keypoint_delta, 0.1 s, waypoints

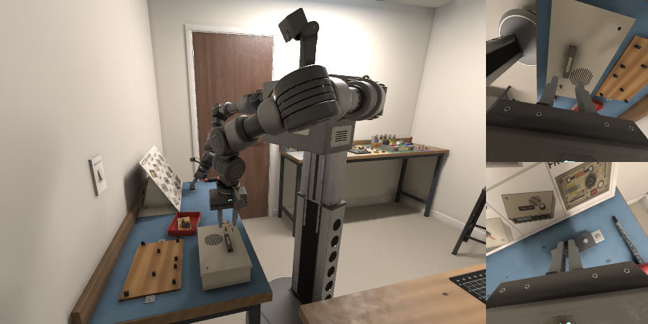R -313 487 1237, -57 82 0, -1 -1 100, 8. L -52 375 622, -5 98 20, -97 -1 -23, 34. Base. Camera 518, 0 27 96, 100 0 0

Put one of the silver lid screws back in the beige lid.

R500492500500500508500500492 L499500501502500500502500500 B500500500
